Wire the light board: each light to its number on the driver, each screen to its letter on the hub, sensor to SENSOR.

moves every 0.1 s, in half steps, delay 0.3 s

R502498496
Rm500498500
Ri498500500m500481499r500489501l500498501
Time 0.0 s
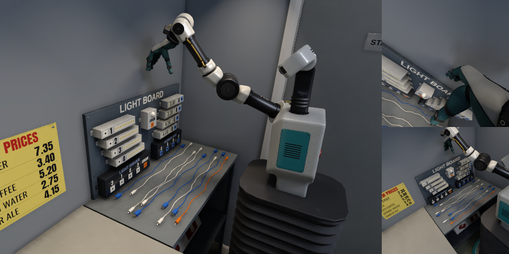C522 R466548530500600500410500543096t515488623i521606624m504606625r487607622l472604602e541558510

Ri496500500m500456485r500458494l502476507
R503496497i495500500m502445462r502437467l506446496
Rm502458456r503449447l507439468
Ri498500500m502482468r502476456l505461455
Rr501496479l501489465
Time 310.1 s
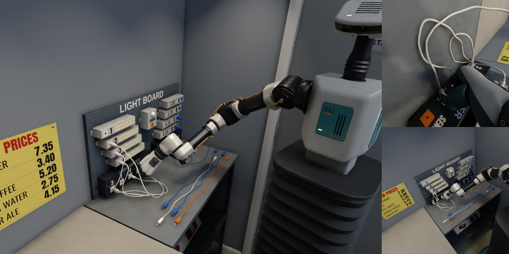C522 R451666505445563555462540416001t517535624i517557626m507545562r490543556l478541551e551594531

Rt506514494i502484491
Rt508516493i503483490
Rt506497504i499504503m500499512r500497510l501498509
hold
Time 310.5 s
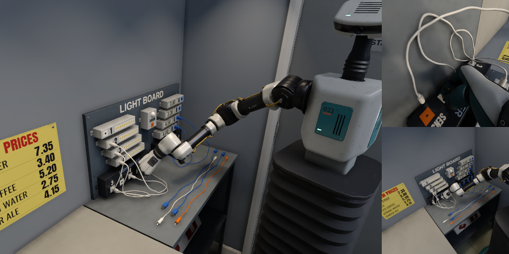C522 R450666506444562555462540417000t509544621i518547623m507545562r490543556l478541551e550594531

Rt506499503
Rt505505499i500495499l500500502
Rt504512496i502489496m500500497r500500497l500500497
Rt503505498i501495498l501500497
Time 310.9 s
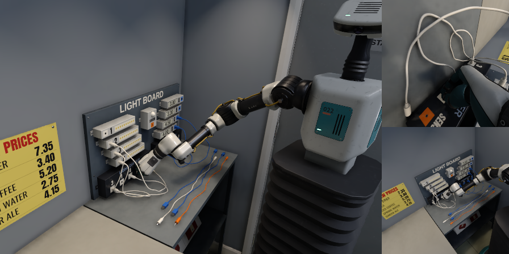C522 R450666506444562555462540417000t511541624i517550625m507543571r490540563l479539558e550594531

Rt503503500i500501500
Rt502503500i499503501r499500500l500500499
Rm500500501r500500502l500500501
Rt502503499m500500502r500500503l500500502
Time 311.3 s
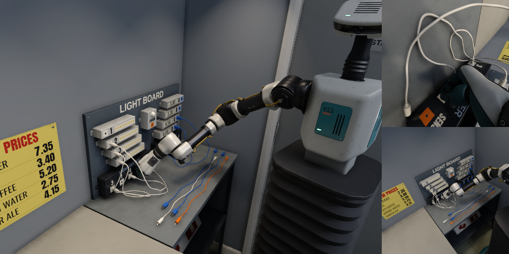C522 R450666506444562555462540417000t512540625i518548625m507544572r490540563l479539557e550594531

Rt502506498i500497499r500500502l500500501
Rm499500500r500501500
Rt502506498i501495498m500500498r500501498l500500498
Rm500500497r500500498
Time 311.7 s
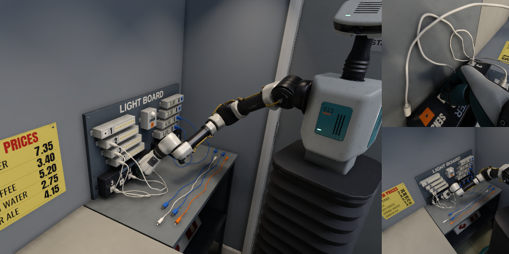C522 R450666506444562555462540417000t513541625i517552626m507544572r490540565l479539558e550594531

R509494500498502504500t502503499i501498499m500500499
R519490502495506506500t502495500i499505501m500500501r500500501l500500501
R531484505493510510500t502488500i499513500m500500504r500500502
R539482506490512513500t501486500i498514500l500500502
R542482508489514515500r500500502
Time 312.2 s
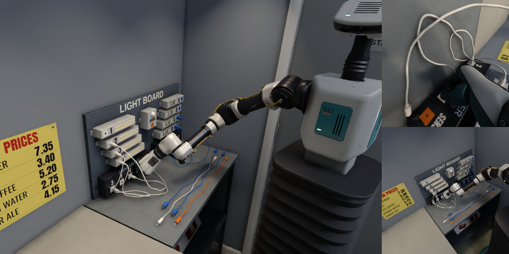C522 R451666506444562555461539417000t513541624i517552626m506544570r490540563l478539557e551594532

R538486513486514518500t500495500l501500502
R534490517485516519500i499501500
R526496525485518519500t501500500
R519498531482520520500
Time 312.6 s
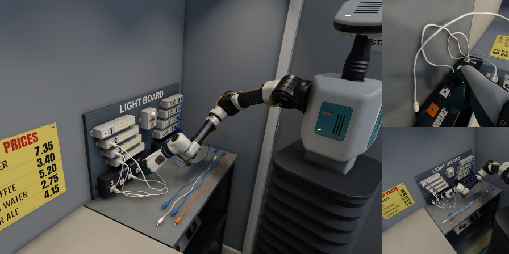C522 R458663507443560556451530418012t514528624i515566626m506544574r490541565l478539559e551584538

R513500534481520522500
R512502536480520524500
R512502532484518521500
R509500524488514517500t500501500
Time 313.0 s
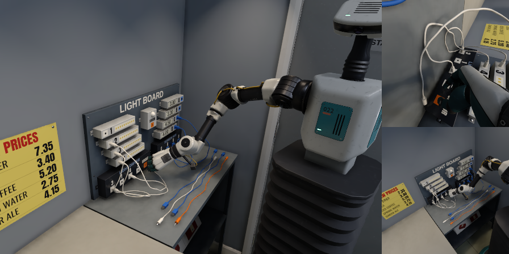C522 R462663513441558556439514422013t515527624i515566626m506544574r490541566l479539560e550576541

R505498513494508508500
R503498503497504503500
hold
hold
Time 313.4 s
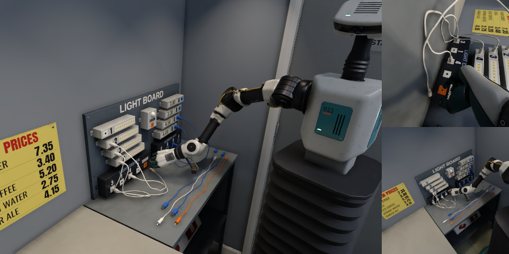C522 R464664519440556557430497429012t515528624i515566626m506544574r490541566l479539560e555580542

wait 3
R499494497
R497494497
hold
hold
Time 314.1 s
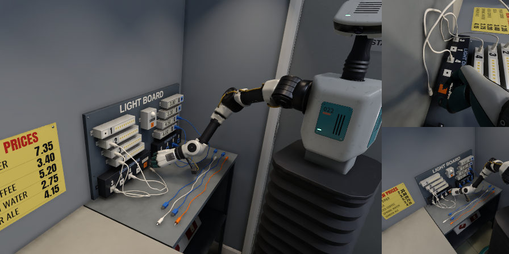C522 R464664519440556557429496430012t515528624i515566626m506544574r490541566l479539560e556580542

hold
R493514506502500501500
R486532511
R486540511
R490534507
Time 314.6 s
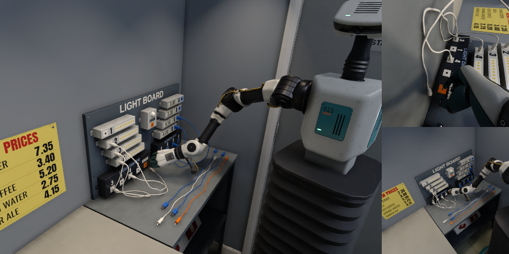C522 R464664519440556557429496429012t515528624i515566626m506544574r490541566l479539560e556580542

R495528502500500500500
R498522499
R500512496
hold
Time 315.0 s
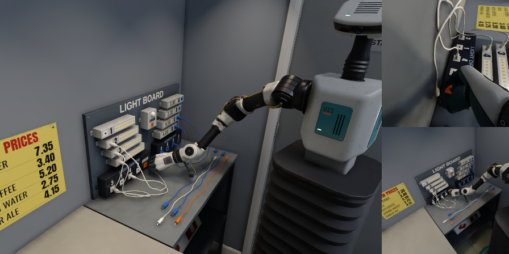C522 R461671522440556558429497430012t515528624i515566626m506544574r490541566l479539560e561592539

R501498498
hold
Rt503500501
Rt503504500i501495500
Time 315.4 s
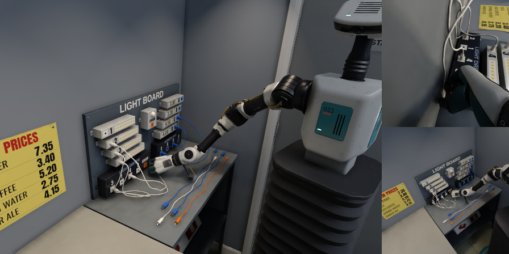C522 R461674522440555558429497430012t513528624i515566626m506544574r490541566l479539560e562596537

R501498498t502505500
Rt502506500i501494500
Rt502505500i501492499
Rt502505500i501492499
Rt502505500i501492499
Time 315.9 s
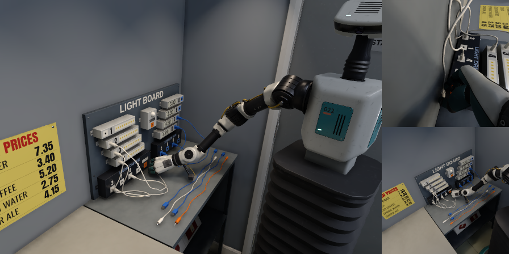C522 R461674522440555558429497430009t513530624i515565626m506544574r490541566l479539560e562596537

Rt501505500i501492500
Rt502505499i501493498
Rt503514494i503484493m500500498r500500498l500500498
Rt504524490i505475488m500500497r500500497
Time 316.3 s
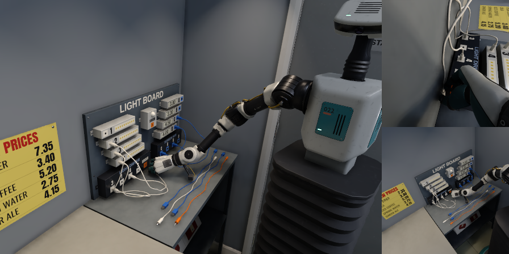C522 R461674522440555558429496430003t514535625i515561626m506544574r490541566l479539560e562596537

Rt504526488i506472486m500500497l501500497
Rm500500497r500500497l501500497
Rm500500497r500500497
Rm500500497l500500498
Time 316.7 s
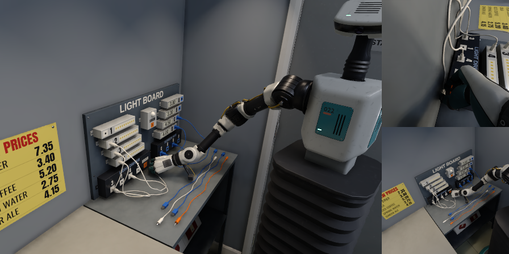C522 R461674522440555558429496430000t514537624i516559626m506544573r490541564l479539558e562596537

R505496498t503524490m500500497r500500497l500500498
R511488496
R511476494m500500497r499500497l500501498
R510462493t503522491i505476489m500500497l500501498
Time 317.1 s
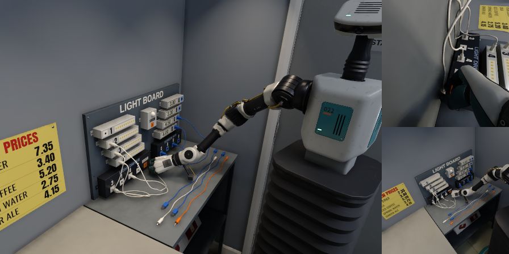C522 R461674522440555558429496430000t514538624i516559626m506544569r491540561l479539555e562596537

R505464494t502514495i503483494m500500497r500501498l500501498
Rt502511496i502487495m500500497
Rm500501498l500501499
R501496498r499501499
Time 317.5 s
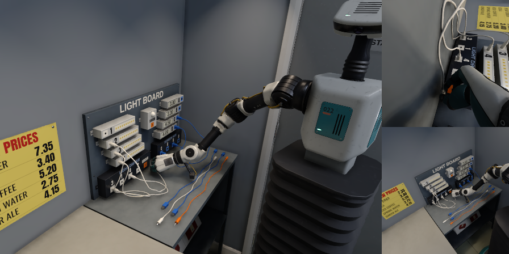C522 R463671521440556558429496430000t514537624i516558626m507544566r490540558l479540553e561591539

Ri502487496l500501499
hold
R500496496r500502499
R499492487498494504500
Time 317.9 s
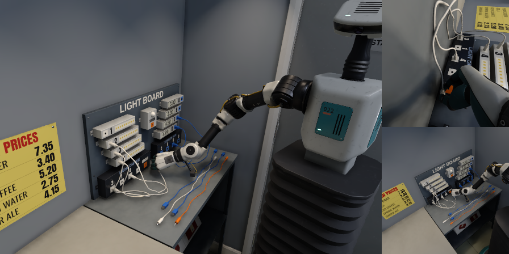C522 R463668521440556558429497430001t514536624i516558625m507545563r490541557l478541551e560588541

R498490475494486504500
R495486463490478507500
R493484453488472508500
R489486447487470509500
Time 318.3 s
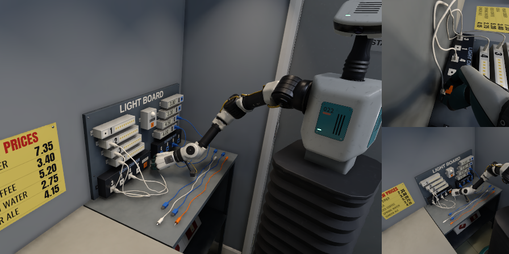C522 R463668520439555557430496429001t514536624i516558626m507545563r490543556l478542551e560588541

R484490449488470508500
R476494456488472508500
R474498466490476507500t502514496i502485495
R479500479
